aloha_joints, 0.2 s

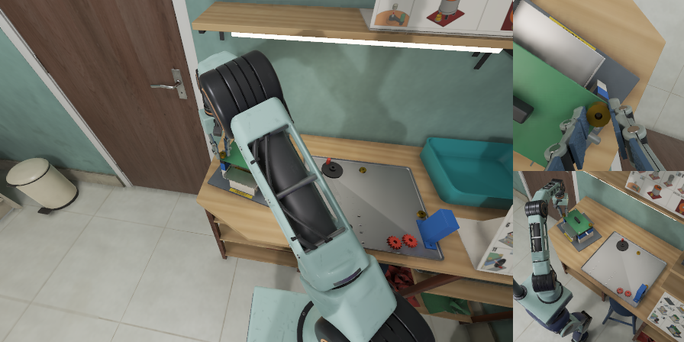R joints -44 52 -17 68 15 62 172, 544 354 162, 0 0 -100, -56 83 0, 27. Torso joints 406. Base. Camera -4 146 737, 63 9 -77, 14 -99 0
[-0.765, 0.906, -0.296, 1.190, 0.267, 1.079, 3.004, 0.19, 0.406, 0.000, 0.000, 0.000]

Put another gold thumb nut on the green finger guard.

[-0.764, 0.908, -0.294, 1.190, 0.266, 1.077, 2.996, 0.30, 0.406, 0.000, 0.000, 0.000]
